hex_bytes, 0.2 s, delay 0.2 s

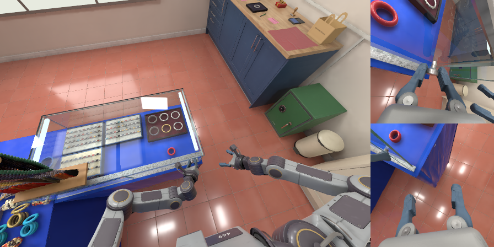R 220 695 138, -48 81 34, 58 0 82, 72. L 41 723 121, 16 62 77, 83 -51 23, 19. Base. Head -15 63. Camera 819, 0 89 45, 100 0 0

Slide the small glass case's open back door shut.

7FE8048008008008000157F081B807800800800DFF800800800800800
